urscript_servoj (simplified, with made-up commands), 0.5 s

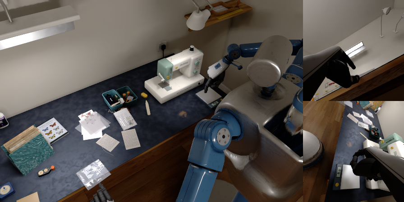R joints 91 76 -104 126 89 -57 -18, 525 -336 167, -9 -23 -97, 41 88 -25, 0, tips 46 111 134, 41 156 172, 8 57 91, -14 53 84, -31 54 77. L joints -39 42 5 72 33 84 20, 376 656 10, 99 -12 -8, -9 0 -100, 14, tips 21 -41 177, 22 -91 178, 9 -62 105, -14 -57 94, -30 -55 85. Torso joints 380. Camera -285 831 1328, 57 -42 -70, -57 -82 3
right: servoj([1.5917, 1.3334, -1.8208, 2.1914, 1.5478, -0.9946, -0.3088])
right: rq_move(255)
right: set_thumb([0.046, 0.111, 0.134])
right: set_index([0.041, 0.156, 0.172])
right: set_middle([0.008, 0.057, 0.091])
right: set_ring([-0.014, 0.053, 0.084])
right: set_little([-0.031, 0.054, 0.077])
left: servoj([-0.6837, 0.7370, 0.0809, 1.2577, 0.5694, 1.4646, 0.3570])
left: rq_move(229)
left: set_thumb([0.021, -0.041, 0.177])
left: set_index([0.022, -0.091, 0.178])
left: set_middle([0.009, -0.062, 0.105])
left: set_ring([-0.014, -0.057, 0.094])
left: set_little([-0.030, -0.055, 0.085])
set_torso([0.380])

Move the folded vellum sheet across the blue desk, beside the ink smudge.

right: set_thumb([0.047, 0.111, 0.134])
right: set_index([0.041, 0.155, 0.172])
right: set_ring([-0.014, 0.054, 0.083])
left: servoj([-0.6211, 0.7292, 0.0532, 1.1798, 0.5405, 1.5394, 0.3898])
left: set_thumb([0.021, -0.042, 0.177])
left: set_index([0.023, -0.091, 0.178])
left: set_middle([0.007, -0.062, 0.105])
left: set_ring([-0.014, -0.057, 0.093])
